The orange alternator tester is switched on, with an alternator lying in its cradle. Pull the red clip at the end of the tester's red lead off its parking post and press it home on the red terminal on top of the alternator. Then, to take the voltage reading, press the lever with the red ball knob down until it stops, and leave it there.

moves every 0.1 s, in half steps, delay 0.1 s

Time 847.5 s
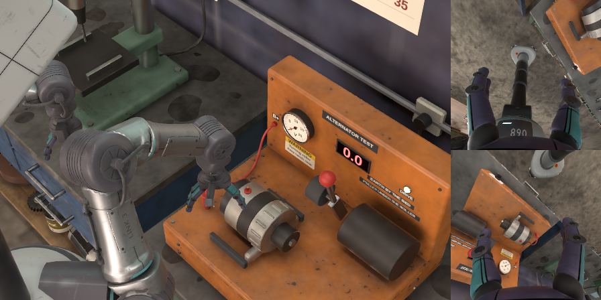C548 R490761448500600500400500504083t500450596i508549597m492549597e452693416 L425747470500600500600500497083t500550596i508451597m492451597e376712444

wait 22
R500508500e500508500 L500508500e500508500
R500522500e500522500 L500522500e500522500
R499536498e500536500 L499536498e500536500
R499546498e501542502 L499546498e498544501
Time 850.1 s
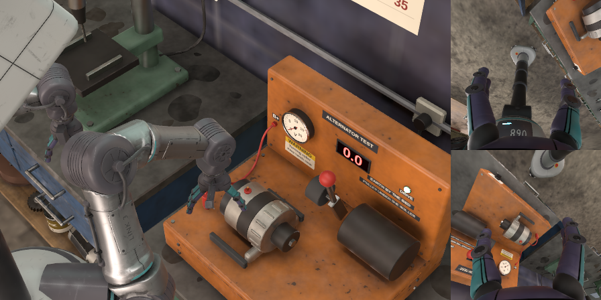C548 R490764448500600500400500504083t500450596i508549597m492549597e452697416 L425751470500600500600500497083t500550596i508451597m492451597e376716444

R500552500e503544505 L500552500e498546504
R500548500e502542503 L500546500e498542501
R500540500e500540500 L500540500e500540500
R500536500e499540498 L500538500e500540500
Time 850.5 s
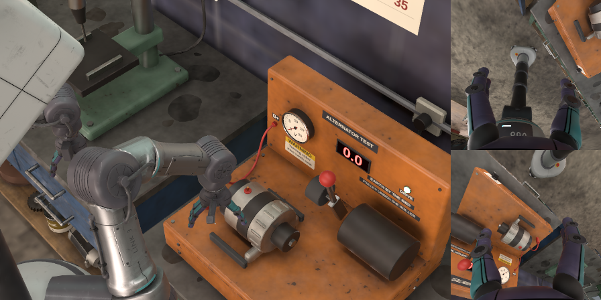C548 R490775448500600500400500504083t500450596i508549597m492549597e452707417 L425761470500600500600500497083t500550596i508451597m492451597e375726444

R500540500e500540500 L499540498e500540500
R499540498e500540500 L499538498e500540500
R499536498e499540498 L500536500e502540499
R502538499e499542498 L500538500e502540499
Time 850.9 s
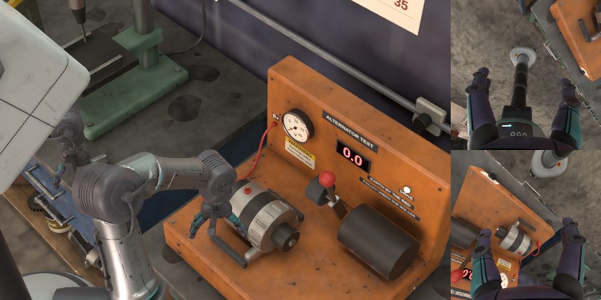C548 R490783448500600500400500504083t500450596i508549597m492549597e452715417 L425770470500600500600500497083t500550596i508451597m492451597e375735444

R502538499e499542498 L502536499e502540499
R500528500e497538495 L502528499e503538498
R500514500e497522495 L499516498e502522499
L499504498
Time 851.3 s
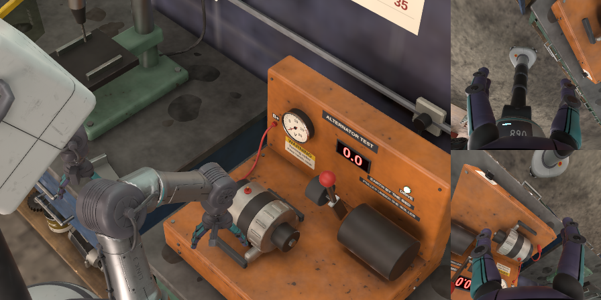C548 R490790448500600500400500504083t500450596i508549597m492549597e452723416 L425777470500600500600500497083t500550596i508451597m492451597e376742444

hold
hold
hold
hold
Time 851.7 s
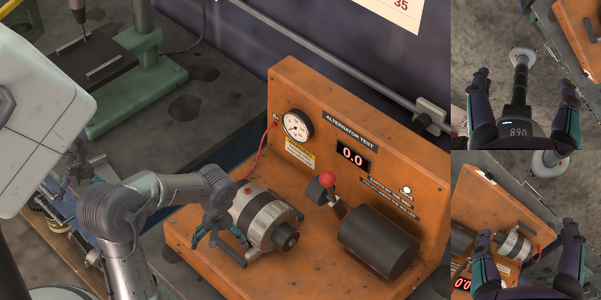C548 R490791448500600500400500504083t500450596i508549597m492549597e452723416 L425777469500600500600500497083t500550596i508451597m492451597e376742444

hold
hold
hold
hold
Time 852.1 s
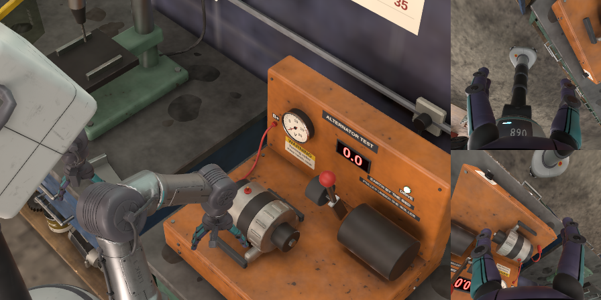C548 R490791448500600500400500504083t500450596i508549597m492549597e452723416 L425777469500600500600500497083t500550596i508451597m492451597e376742444

hold
hold
hold
hold
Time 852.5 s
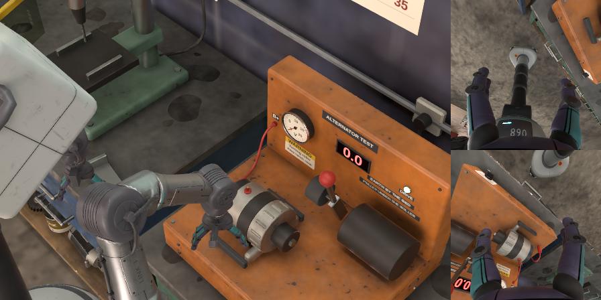C548 R490791448500600500400500504083t500450596i508549597m492549597e452723416 L425777469500600500600500497083t500550596i508451597m492451597e376742444

hold
R496508516504502500500t500502500i500498500m500498500
R491522536510506497500t500506500i500494500m500494500
R485536557516510495500t500509500i500491500m500491500
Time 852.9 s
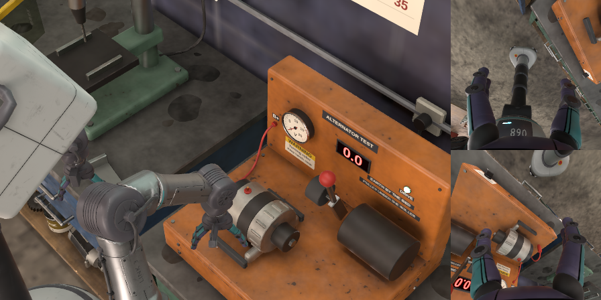C548 R490792450500600502400500505083t500451596i508548597m492548597e452724418 L425777469500600500600500497083t500550596i508451597m492451597e376742444

R481546576520512495500t500510500i500490500m500490500
R480554585522514494500t500510500i500490500m500490500
R478556589524514493500t500508500i500489500m500489500
R478556589524514493500t500506500i500489500m500489500e505536548
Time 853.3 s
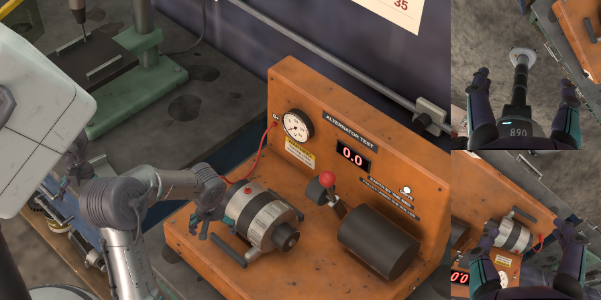C548 R486803467505598517401503515061t500463596i508536597m492536597e451731428 L425777469500600500600500497083t500550596i508451597m492451597e376742444

R478556589525516495500t500505500i500490500m500490500e515536547
R479556591525516495500t500506500i500496500m500496500e511546547
R479556591524514493500t500507500i500497500m500497500e498558548
R479556591524514493500t500501500i500496499m500496499
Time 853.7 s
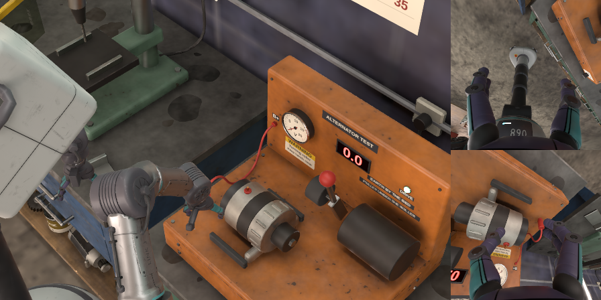C548 R480817490514593535404504528044t500471597i508526597m492526597e452741439 L425777469500600500600500497083t500550596i508451597m492451597e376742444

R478556589524514493500t500516497i500483496m500483496
R478556589526514492500t500498500i500499500m500499500
R481558587527514494500t500500499e485598534
R495566568525514495500t500499500i500505501m500505501e500596528
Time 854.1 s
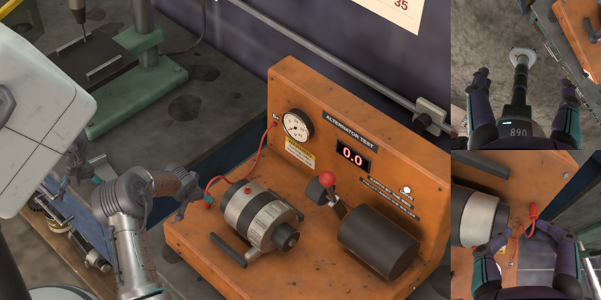C548 R476829510523584549408502539034t500475596i508520597m492520597e448761447 L425777469500600500600500497083t500550596i508451597m492451597e376742444

R511570542520512495500t500500499i500504500m500504500e509588520
R518558527514508496500t500500501e515568510
R514538517508504498500t500499500
R508518509
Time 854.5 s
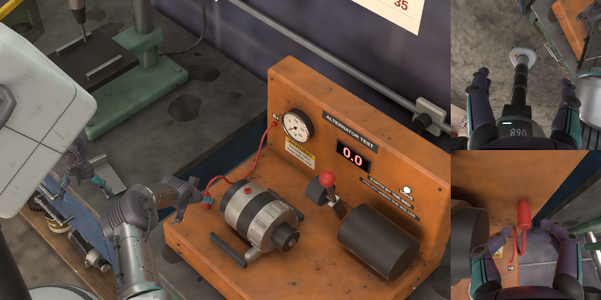C548 R478842517528578556411500545038t500475596i508524597m492524597e450776450 L425777470500600500600500497083t500550596i508451597m492451597e376742444

R504506502
hold
hold
R503506505t500501500i500499500m500499500
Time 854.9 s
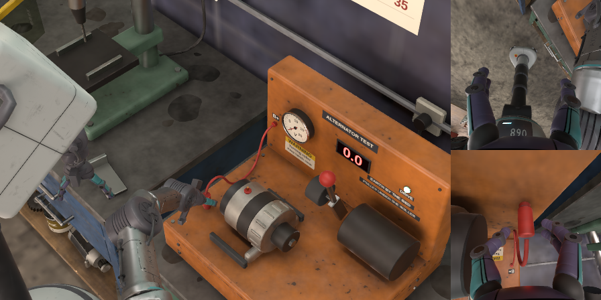C548 R479843518528578556411500545038t500475596i508524597m492524597e450778450 L425777469500600500600500497083t500550596i508451597m492451597e376742444

R506512510t500504500i500496500m500496500
R505512509t500505500i500495500m500495500
R503508505t500505500i500495500m500495500
R501504502t500505500i500495500m500495500
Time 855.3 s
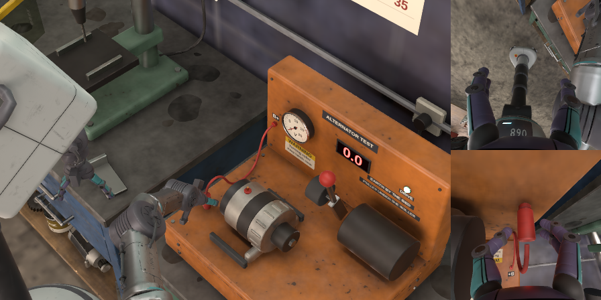C548 R480845519528578556411500545031t500479596i508521597m492521597e452782451 L425777470500600500600500497083t500550596i508451597m492451597e376742444

Rt500505500i500495500m500495500
Rt500505500i500495500m500495500
Rt500504500i500495500m500495500
Rt500504500i500495500m500495500
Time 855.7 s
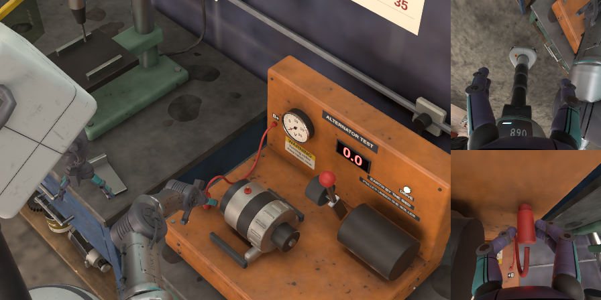C548 R480845519528578556411500545019t500484596i508515597m492515597e452783451 L425777469500600500600500497083t500550596i508451597m492451597e376742444

Rt500499500i500501500m500495500
Rt500499500i500501500m500495500
Rt500516493i500487495m500489495
R502498499t500530481i500475488m500478487
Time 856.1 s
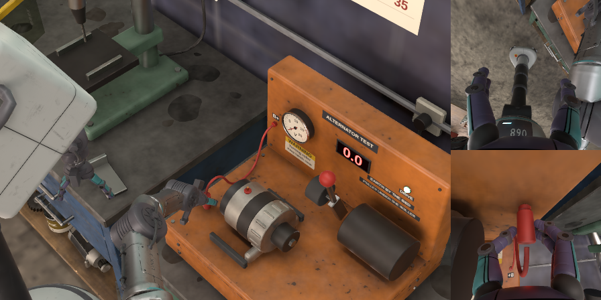C548 R480845520528578556411500545019t500484596i508515597m492512597e452783451 L425777470500600500600500497083t500550596i508451597m492451597e376742444

R502494499t500529481i500476488m500477487
R500484500i500476488m500477487
R500470500t500529478i500473485m500474484
R501460497t500530477i500472484m500473483
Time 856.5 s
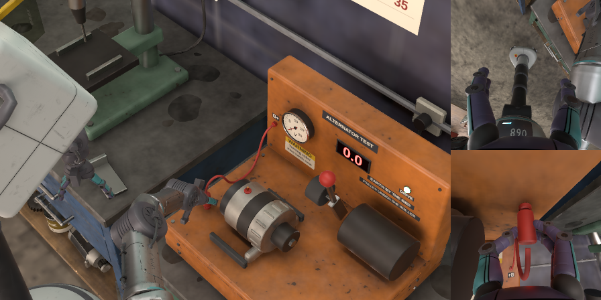C548 R480842520528578556411500545013t500488595i508513596m492511596e452780451 L425777469500600500600500497083t500550596i508451597m492451597e376742444

R502448496
R502428496
R507410496
R516404491
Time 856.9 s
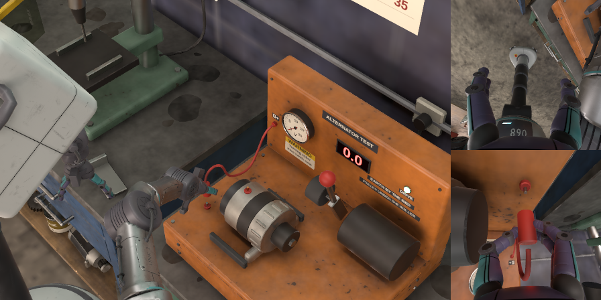C548 R480830519528578556411500545013t500488595i508513596m492511596e450767450 L425777470500600500600500497083t500550596i508451597m492451597e376742444

R528408484
R552428474t500531475i500471482m500472481e531432486
R573454462t500533471i500468479m500470478e552436486
R578478459e564450486
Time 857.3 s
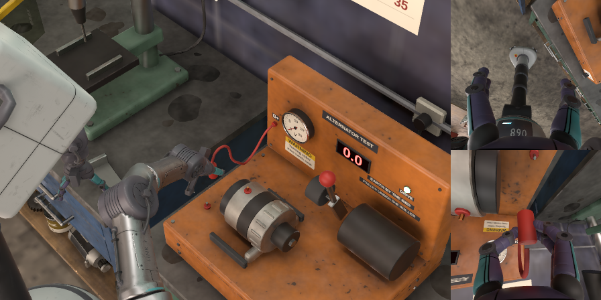C548 R489812515528578556411500545013t500488595i508513596m492511596e456753446 L425777470500600500600500497083t500550596i508451597m492451597e376742444

R574496460e568464486
R556502470e556478488
R537502481e539486491
R519500489
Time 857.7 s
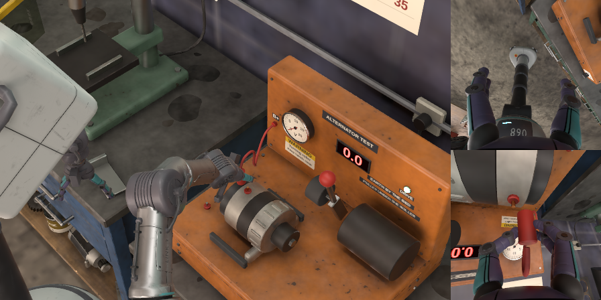C548 R503811508528578556411500545013t500488595i508513596m492511596e468747444 L425777469500600500600500497083t500550596i508451597m492451597e376742444

hold
hold
hold
R500508500498500504500
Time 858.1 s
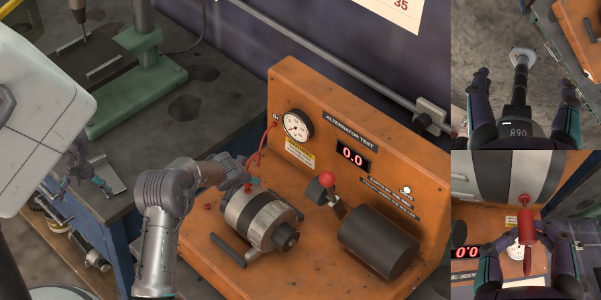C548 R505811507528578556411500545013t500488595i508513596m492511596e468747444 L425777470500600500600500497083t500550596i508451597m492451597e376742444

R503518501496500509500
R503520501
R502518499
R499516498
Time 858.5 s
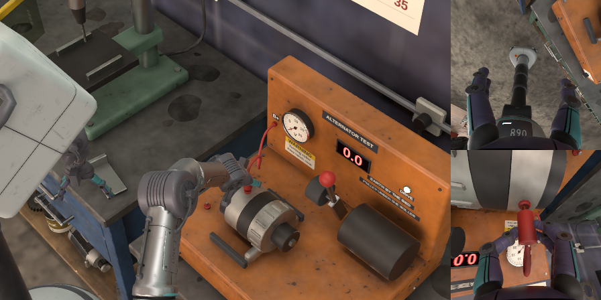C548 R505815507525580555411497545013t500488594i508513596m492511596e470749445 L425777470500600500600500497083t500550596i508451597m492451597e376742444

R499516498
hold
R499508498
hold
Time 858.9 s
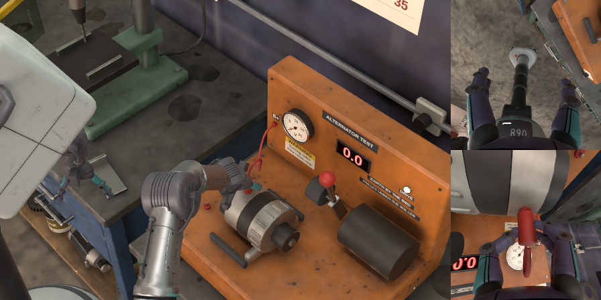C548 R505817507525579555411497545013t500488594i508513596m492511596e471750445 L425777469500600500600500497083t500550596i508451597m492451597e376742444

hold
R499500498t500532473m500469478
R499494498
R499494498
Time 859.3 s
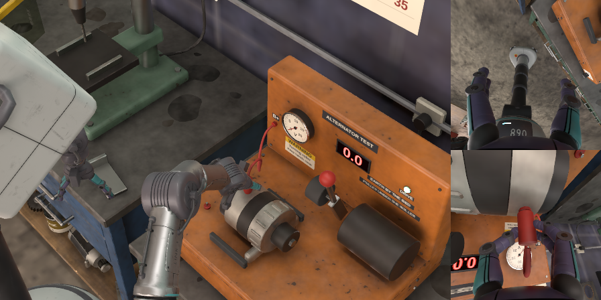C548 R505816507525580555411497545013t500488594i508513596m492511596e471750445 L425777470500600500600500497083t500550596i508451597m492451597e376742444

hold
hold
hold
hold
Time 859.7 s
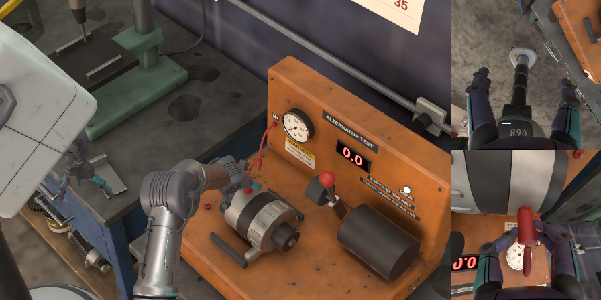C548 R505816507525580555411497545013t500488594i508513596m492511596e471750445 L425777470500600500600500497083t500550596i508451597m492451597e376742444

hold
hold
R500498500t500520489i500482492m500482491
R500500500t500501500i500499500m500499500
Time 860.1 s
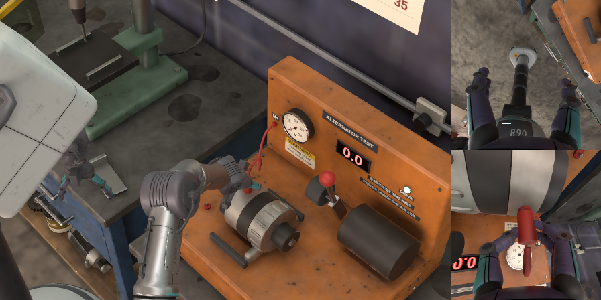C548 R505816507525580555411497545013t500488594i508513596m492511596e471750445 L425777470500600500600500497083t500550596i508451597m492451597e376742444

Rt500499500i500501500m500501500
hold
Rt500500499m500500499
R499500498i500501500m500500499
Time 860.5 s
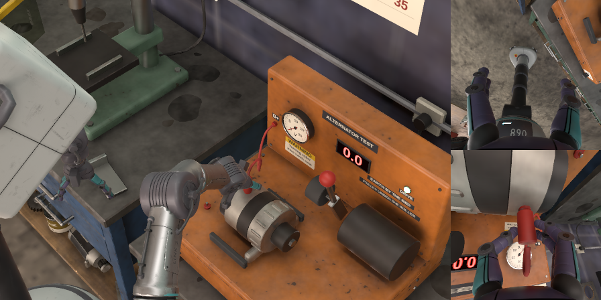C548 R505816507525580555411497545018t500485595i508515596m492513597e471750445 L425777469500600500600500497083t500550596i508451597m492451597e376742444

R498496497t500496500i500504500m500505500
R499492494t500490501i500509500m500512500
R494480485t500488501i500509500m500513500
R489464477500502500500t500492501m500508500
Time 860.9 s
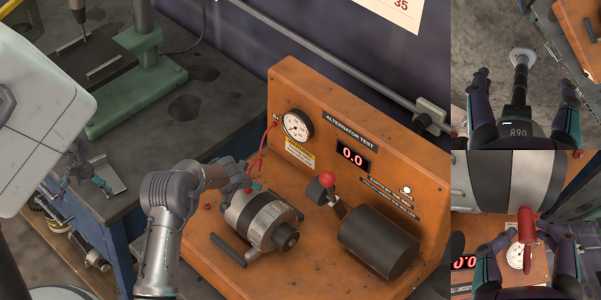C548 R505815506525580555411497545030t500479595i508521596m492520597e470747444 L425777470500600500600500497083t500550596i508451597m492451597e376742444

R488440468502506499500t500497500m500503500
R499422462502512496500
R532422472502516496500e476466475
R568432486502516496500
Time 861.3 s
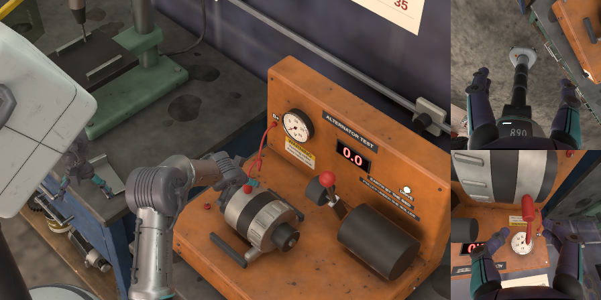C548 R506799499531578554414498552040t500474596i508525596m492525597e464738438 L424777469500600500600500497083t500550596i508451597m492451597e376742444

R591442493504516495500
R596446498504516495500
R594446499504516495500
R595448496504516495500
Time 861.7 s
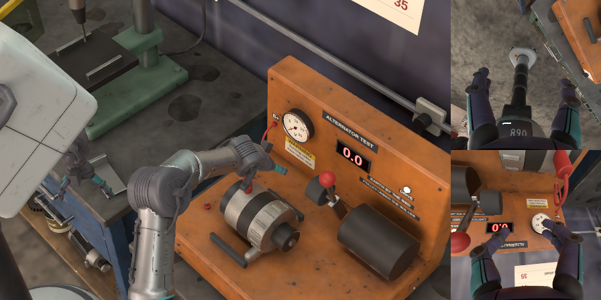C548 R526787498539576552421499561040t500474596i508525596m492525597e471740439 L425777469500600500600500497083t500550596i508451597m492451597e376742444

R599460487504516495500
R599474475504516495500
R590490464502514496500e560514488
R577504458502512496500
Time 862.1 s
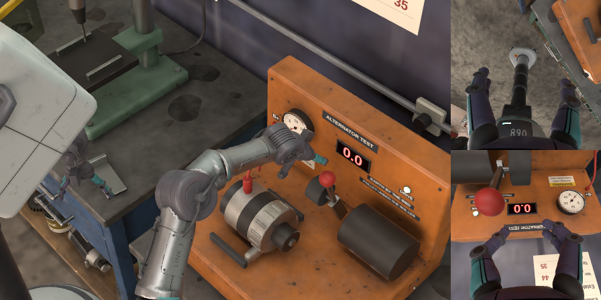C548 R545781495547573549428499569040t500474596i508525596m492525597e483744438 L425777470500600500600500497083t500550596i508451597m492451597e376742444

R550518462502508496500
R520530467
R494530469
R475526468
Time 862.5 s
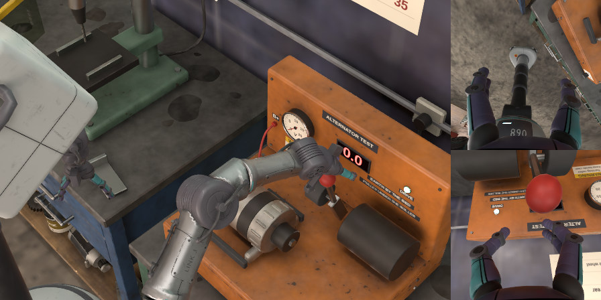C548 R554786487550572548431500573040t500474596i508525596m492525597e487742435 L425777470500600500600500497083t500550596i508451597m492451597e376742444

R459532461
R451546455
R447562448i500499501
R446574446
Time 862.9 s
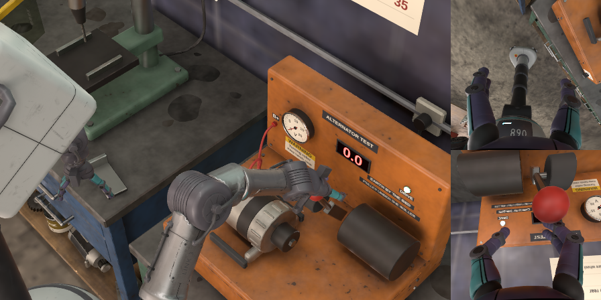C548 R545794478550572548431500573040t500474596i508526596m492525597e487734427 L425777469500600500600500497083t500550596i508451597m492451597e376742444

R448578454e570500437
R456576463e564522458
R470560476e550528475
R482540485
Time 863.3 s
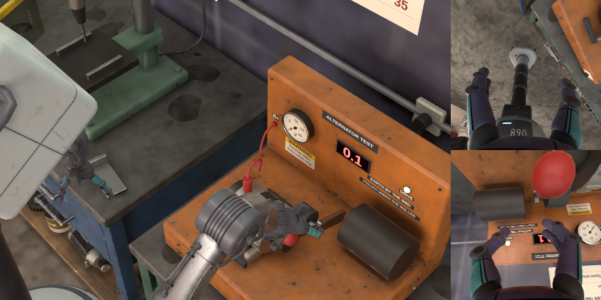C548 R535812468550572548431500572040t500474596i508525597m492525597e501736416 L425777469500600500600500497083t500550596i508451597m492451597e376742444

R492520491
R498508497
hold
R500498500
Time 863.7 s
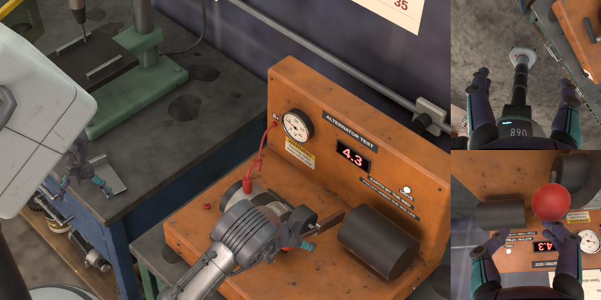C548 R534815467550572548431500572040t500474596i508525597m492525597e503738416 L425777469500600500600500497083t500550596i508451597m492451597e376742444

hold
hold
R497486495t500496500i500504499m500504500
R490464490t500493500i500508499m500507500
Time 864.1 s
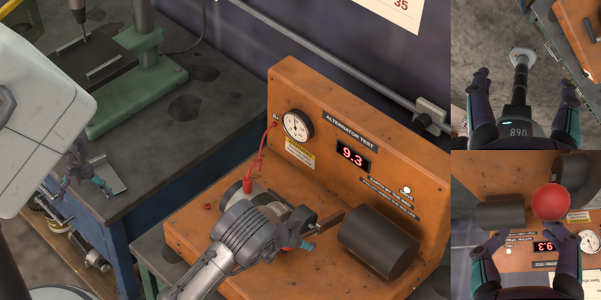C548 R533813467550572548431500573041t500474596i508525597m492526597e502737415 L425777469500600500600500497083t500550596i508451597m492451597e376742444

R480440482t500490500i500511500m500510500
R474420476t500489500i500512500m500511500
R475420477t500488500i500512500m500512500
R481436483t500488500i500511500m500512500
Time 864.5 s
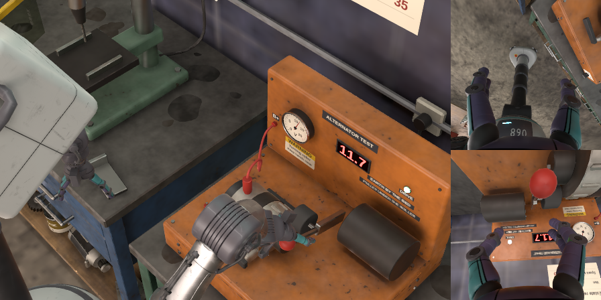C548 R529800463550572548431500573062t500463596i508537597m492536597e489725410 L425777469500600500600500497083t500550596i508451597m492451597e376742444

R490462490t500489500i500511500m500511500
R495484496i500507500
hold
hold
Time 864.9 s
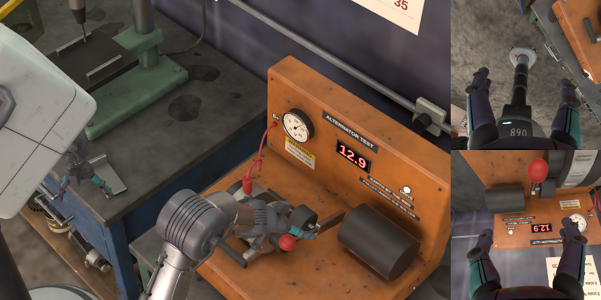C548 R527793461550572548431500573083t500451596i508549597m492549597e483722409 L425777469500600500600500497083t500550596i508451597m492451597e376742444

hold
hold
hold
hold
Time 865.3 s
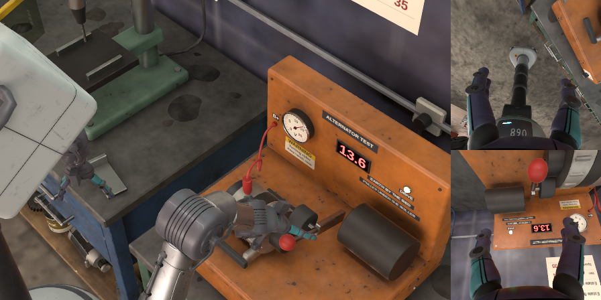C548 R527793461550572548431500573083t500450596i508549597m492549597e483722409 L425777469500600500600500497083t500550596i508451597m492451597e376742444

hold
hold
hold
hold
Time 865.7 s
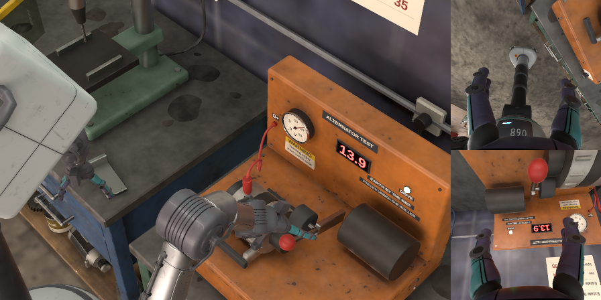C548 R527793461550572548431500573083t500450596i508549597m492549597e483723409 L425777469500600500600500497083t500550596i508451597m492451597e376742444

hold
hold
hold
hold
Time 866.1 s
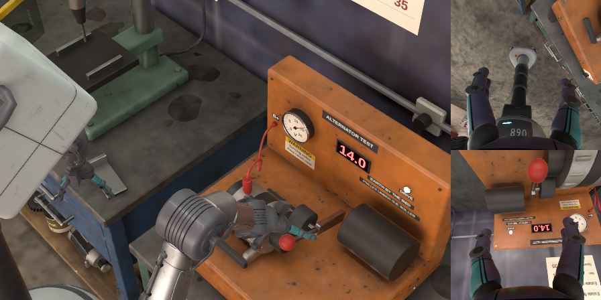C548 R527793461550572548431500573083t500450596i508549597m492549597e483723409 L425777469500600500600500497083t500550596i508451597m492451597e376742444

hold
hold
hold
hold
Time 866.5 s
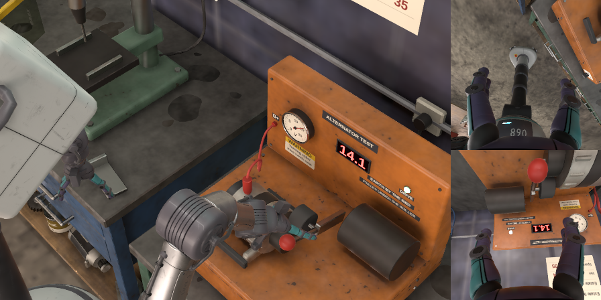C548 R527793461550572548431500573083t500450596i508549597m492549597e483723409 L425777469500600500600500497083t500550596i508451597m492451597e376742444

hold
hold
hold
hold
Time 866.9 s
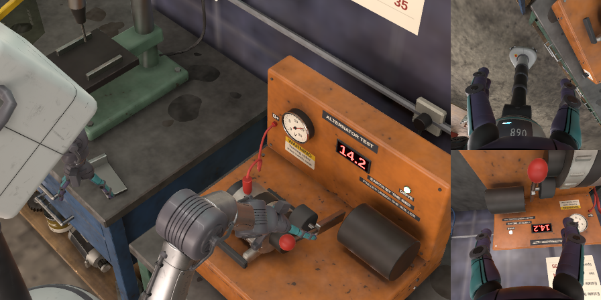C548 R527793461550572548431500573083t500450596i508549597m492549597e483723409 L425777469500600500600500497083t500550596i508451597m492451597e376742444

hold
hold
hold
hold
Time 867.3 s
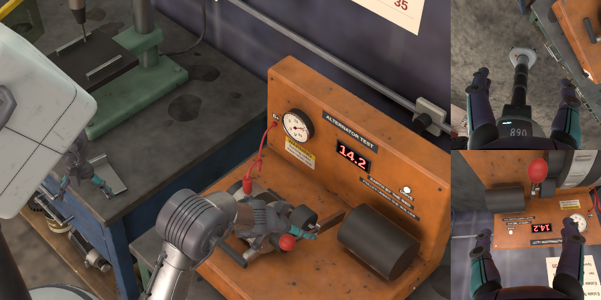C548 R527793461550572548431500573083t500450596i508549597m492549597e483723409 L425777469500600500600500497083t500550596i508451597m492451597e376742444

hold
hold
hold
hold
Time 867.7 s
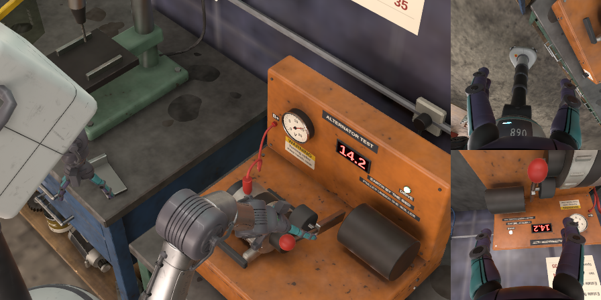C548 R527793461550572548431500573083t500450596i508549597m492549597e483723409 L425777469500600500600500497083t500550596i508451597m492451597e376742444

hold
hold
hold
hold
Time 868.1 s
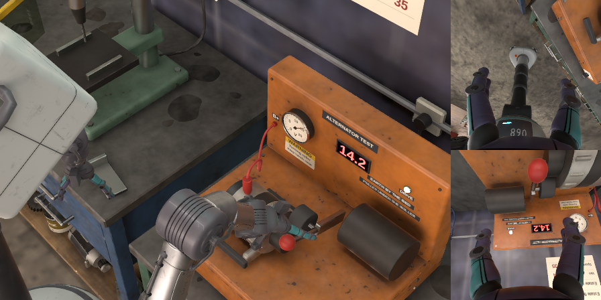C548 R527793461550572548431500573083t500450596i508549597m492549597e483723409 L425777469500600500600500497083t500550596i508451597m492451597e376742444

hold
hold
hold
hold
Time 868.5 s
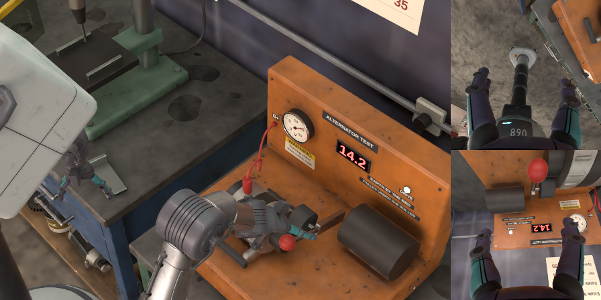C548 R527793461550572548431500573083t500450596i508549597m492549597e483723409 L425777469500600500600500497083t500550596i508451597m492451597e376742444

done
